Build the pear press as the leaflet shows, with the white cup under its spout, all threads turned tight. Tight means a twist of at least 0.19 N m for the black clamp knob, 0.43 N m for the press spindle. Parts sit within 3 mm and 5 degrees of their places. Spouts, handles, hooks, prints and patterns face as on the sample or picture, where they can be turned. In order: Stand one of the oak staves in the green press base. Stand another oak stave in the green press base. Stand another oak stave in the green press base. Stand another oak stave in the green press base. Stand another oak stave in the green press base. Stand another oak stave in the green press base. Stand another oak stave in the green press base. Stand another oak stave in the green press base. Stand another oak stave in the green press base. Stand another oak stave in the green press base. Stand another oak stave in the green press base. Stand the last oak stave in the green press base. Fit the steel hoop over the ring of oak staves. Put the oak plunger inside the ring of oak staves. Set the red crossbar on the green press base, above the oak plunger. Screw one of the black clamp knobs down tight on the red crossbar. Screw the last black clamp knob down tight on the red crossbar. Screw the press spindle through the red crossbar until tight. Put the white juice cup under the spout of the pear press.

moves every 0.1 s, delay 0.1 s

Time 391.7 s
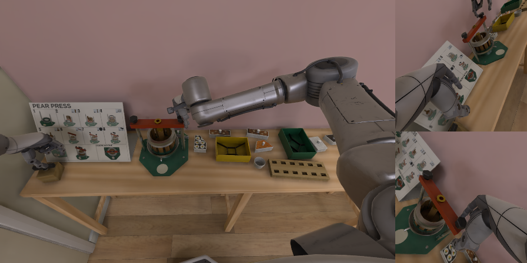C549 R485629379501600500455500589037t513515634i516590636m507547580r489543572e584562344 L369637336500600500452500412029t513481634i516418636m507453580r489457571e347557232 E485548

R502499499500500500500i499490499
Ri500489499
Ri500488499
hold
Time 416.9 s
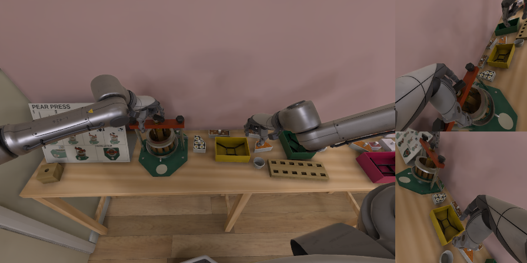C549 R556637360500600500449500586029t513520634i516582635m507547580r489543571e634537305 L456625371499600500443500418060t510500634i515395635m507453580r489457572e377575289 E485548

Li501503501
L495500492i501504501
L486500479
L482500473i500505501
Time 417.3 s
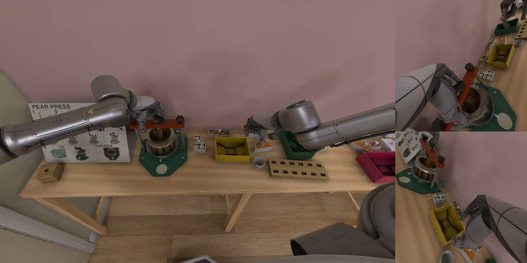C549 R556637361500600500449500586029t513520634i516582635m507547580r489543571e634537305 L456625370500600500443500418060t510500634i517395635m507453580r489457572e376575288 E485548

L486500481i500506501
hold
Li499504500
Li499503500
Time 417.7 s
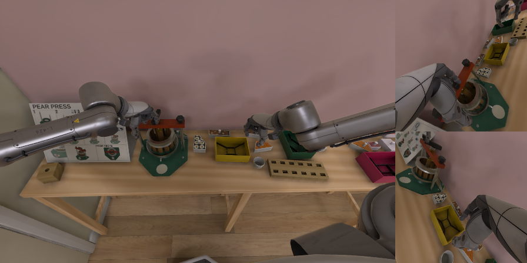C548 R556637361500600500449500586029t513520634i516582635m507547580r489543571e634537306 L452626364500600501443500418058t510500634i517399636m507453580r489457572e371575284 E485548

hold
Li499500500
L496499497
L494500497i499499500
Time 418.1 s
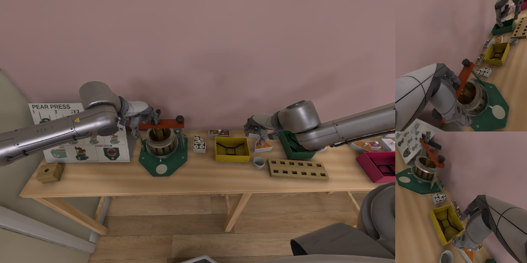C549 R556637361500600500449500586029t513520634i516582635m507547580r489543571e634537305 L452626364500600500443500418057t510500634i517400636m507453580r489457572e371575283 E485548

L493501497
L494501497i499500500
L494501498
L493500499
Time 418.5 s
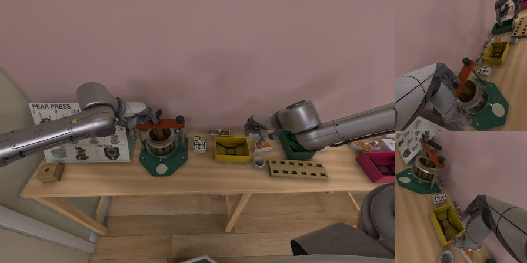C549 R556637361500600500449500586029t513520634i516582635m507547580r489543571e634537305 L449626363500600500443500418058t510500634i516398636m507453580r489457572e369575282 E485548

L492499499
L492499500
L493499500
L493499501i499500499
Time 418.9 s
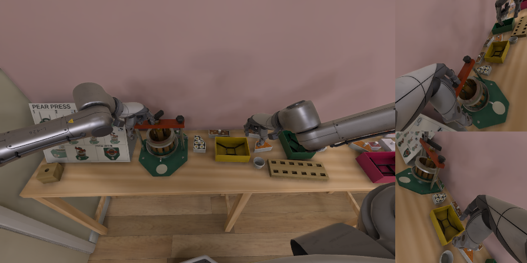C549 R556637361500600500449500586029t513520634i516582635m507547580r489543571e634537305 L447626363500600500443500418058t510500634i516398636m507453580r489457572e368574281 E485548

L494499501
L494499502
L494499502
L494499502
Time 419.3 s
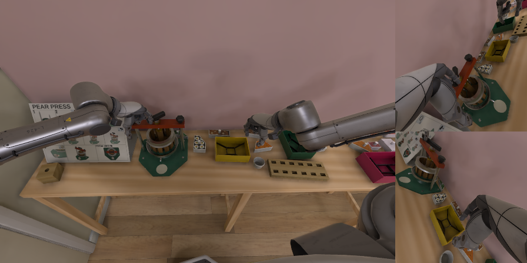C549 R556637361500600500449500586029t513520634i516582635m507547580r489543571e634537305 L445627364500600500443500418058t510500634i516399635m507453580r489457572e368574280 E485548

L494499503
L494500503i498500500
L495500503
L495500504500499500500
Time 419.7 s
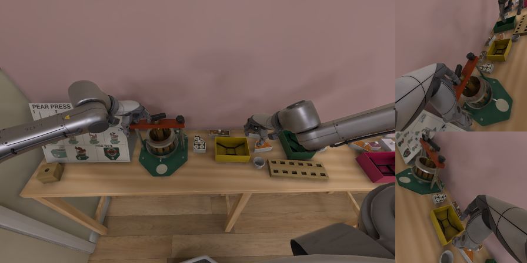C548 R556637361500600500449500586029t513520634i516582635m507547580r489543571e634537305 L443627366500600500443500418058t510500634i516399635m507453580r489457572e368573280 E485548

L495499505i498499500
L495499506
L495500506i497497500
L495500506
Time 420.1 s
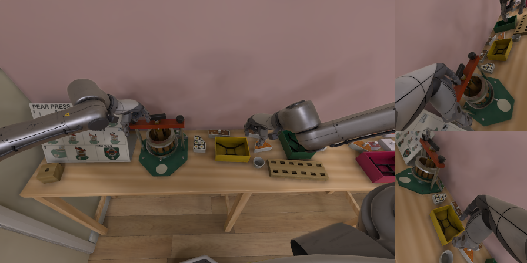C548 R556637361500600500449500586029t513520634i516582635m507547580r489543571e634537306 L442626368500600500442500418056t510500634i518402636m507453580r489457572e368573282 E485548

L495500507i496494499
L496500508i495493498
L496500508i494492498
L496500508i493490497
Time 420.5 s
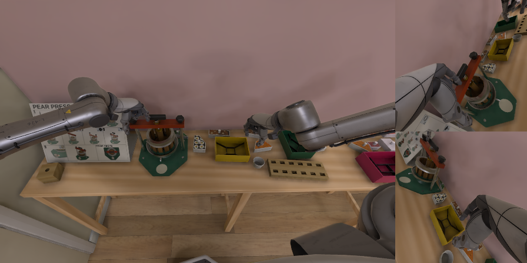C548 R556637361500600500449500586029t513520634i516582635m507547580r489543571e634537306 L441626370500600500442500419055t510500634i519404637m507453580r489457572e369573283 E485548

L496501509i493488497
L497500509i492487497
L498500509i492483496
L498500511i491480495
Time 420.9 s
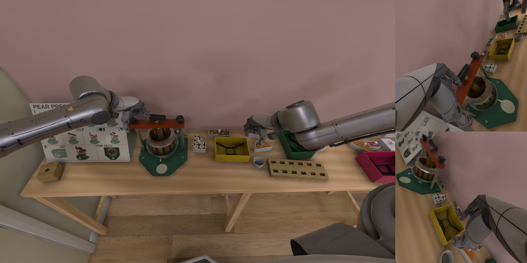C548 R556637361500600500449500586029t513520634i516582635m507547580r489543571e634537307 L441626372500600500442500419053t510500634i518408637m507453580r489457572e370572284 E485548

L498501512i491477494
L498501499500500500500i490473494
Li489469493
Li490469492
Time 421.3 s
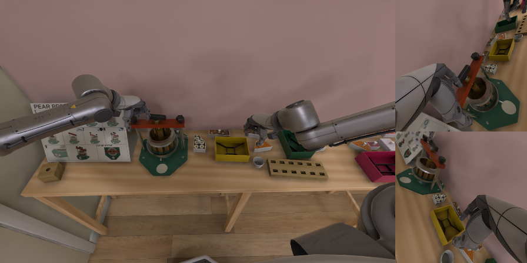C548 R556637362500600500449500586029t513520634i516582635m507547580r489543571e633537308 L442627374500600500440500420052t510500634i517410637m507453580r489457572e370573286 E485548

Li492471491
Li492469490
Li493469489
R501503501500501499500t499497500i500503500 L500496504t501496500i499489497
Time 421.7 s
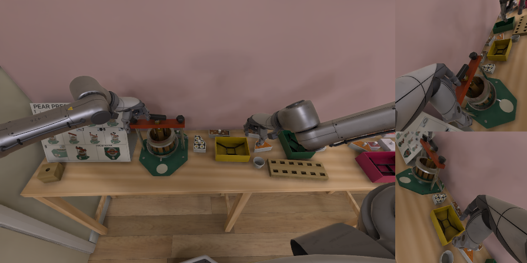C548 R556637362500600500449500586029t513520634i516582635m507547580r489543571e634537307 L442627372500600500440500420055t510500634i515405636m507453580r489457572e370572285 E485548

R504509501500504497500t499493500i500507500 L501491502t501495500i501498499
R508516501500508495500t499491500i500509500 L502485498t501495500i501502500
R512521499501512492500 L501482492t500498500
R512522497501515489500 L491487485t500494500i499505500m500500499r500500499
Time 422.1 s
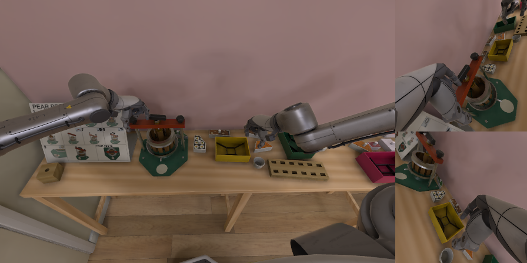C549 R558641361503600500454502589038t512514634i516589635m507547580r489543571e633539307 L442624371500600499441499419049t511495634i517407636m507453580r489457572e370571283 E485548

R510522496501517488500 L476496481500498500500t500489500i500511500m500500497r500500497
R508520498501517488500 L461505479t500499500i500499500m499500500r500499500
R507519499501517487500 L451510479500497500500t500501500m500500501r500500501
R508519500501517487500e476517528 L448511478500497500500t500504500m500500502
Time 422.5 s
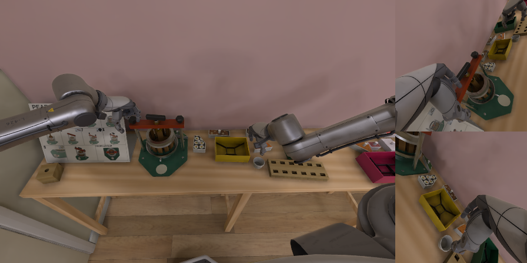C548 R563650361518598498475506597043t512510634i516591635m507547580r489543571e628545314 L434622365500600500442500418039t512488634i516413636m507453578r489457570e363569275 E485548

R508519500501517487500 L447512477500497500500
R509519501501517488500 L448511477500497500500
R509520500501517488500 L447512477500497500500
R510520500501517487500 L447510478500496500500
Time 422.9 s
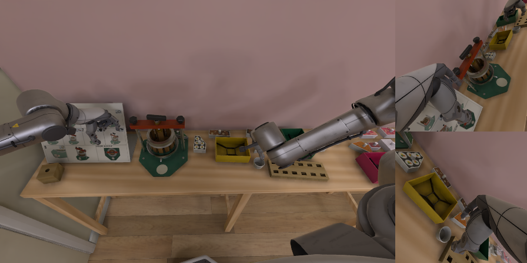C549 R567658361533594493500508600043t512510634i516591635m507547580r489543571e620553324 L413628356500600500446500416045t512492634i516407636m507453580r489457571e354567259 E485548

R510520500501517487500 L447511477499496500500e488487470
R510522501501517488500e470524519 L448512477499497500500e490486472
R511525501501517488500e470525517 L448511478500497501500e492487474
R510524501501514489500 L450510479500497501500
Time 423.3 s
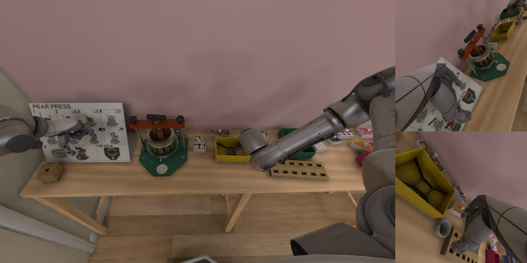C548 R572666361545588484525504597043t512510634i516591635m507547580r489543571e610562331 L391632347500600500450500413045t512492634i516407636m507453580r489457571e349561245 E485548

R507519500500510492500 L454509480
R504513500500506496500 L463508483500498500500
R502507499500503498500 L475505488
L486502493
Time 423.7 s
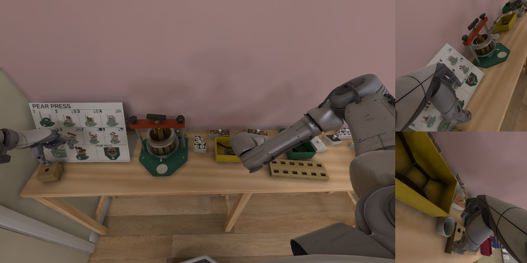C549 R576674362552582477540500592043t512510634i516591635m507547580r489543571e602570335 L372636340500600500453500412045t512492634i516407636m507453580r489457571e347557235 E485548

L496500497
R501500500 L500499499
hold
hold
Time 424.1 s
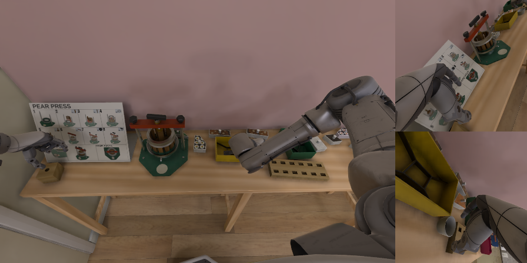C548 R576675362552582477541500591043t512510634i516591635m507547580r489543571e602571335 L368637338500600500454500411045t512492634i516407636m507453580r489457571e346557234 E485548

hold
hold
R500499499 L503499499
L504499500
R500500500
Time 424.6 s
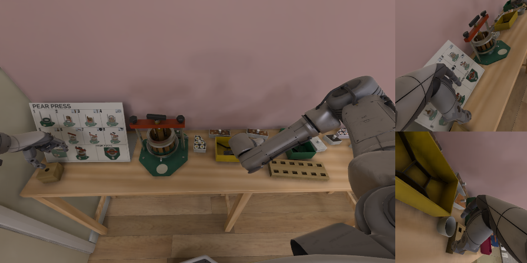C548 R575675362552582477541500591043t512510634i516591635m507547580r489543571e602571335 L369637338500600500454500411045t512492634i516407636m507453580r489457571e346557234 E485548

hold
hold
Rt499497500
R500504500t500500499i500496500
R499509500t500501500i500495500
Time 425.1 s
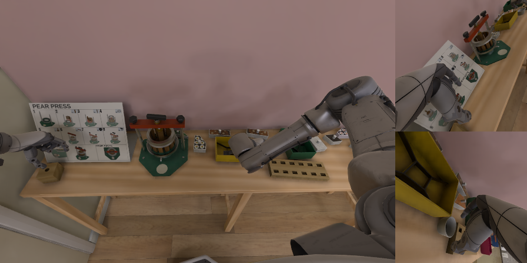C548 R575675362552582477541500591044t512509634i516591635m507547580r489543571e601571335 L369637338500600500454500411045t512492634i516407636m507453580r489457571e346557234 E485548

R499514501i500495500
R499516500t500503500i500495500
R501515500t500502500i500495500
R500511499i500495500e493508501
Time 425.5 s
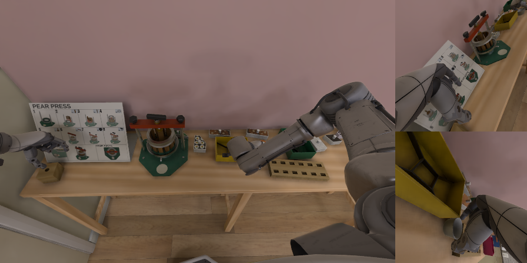C548 R575682362552582476541500591037t512512634i516584635m507547580r489543571e599576335 L369637338500600500454500411045t512492634i516407636m507453580r489457571e347557234 E485548

R501506499t500502500i500495500e494503502
Ri500495500
Rt500503500i500495500
Rt501503500i500495500
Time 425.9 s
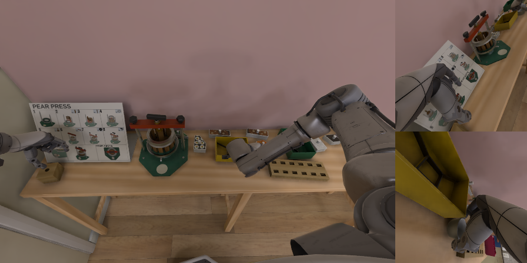C548 R575684362552582477541500591033t512513634i516578636m507547580r489543571e598577335 L369637338500600500454500411045t512492634i516407636m507453580r489457571e347557234 E485548

Rt501504500i500494500
Rt500503499i500496499
R501498499t500507499i501493498m500500498r500500498
R501493499t501512499i502489497m500500496r500500497
R500486499500499500500t500512499r500500497
